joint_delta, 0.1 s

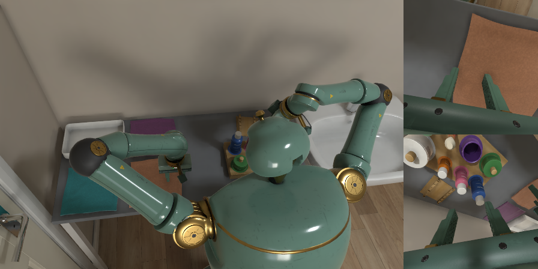R joints 139 43 -74 133 -102 104 -158, 408 -99 221, 32 26 -91, -64 77 0, 48. L joints -15 135 33 142 124 -66 82, 391 225 31, 0 0 -100, 16 99 0, 42. Torso joints 140. Base. Camera -149 337 996, 58 -21 -79, -27 -96 6

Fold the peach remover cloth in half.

L489503496502481510507500 B500500500
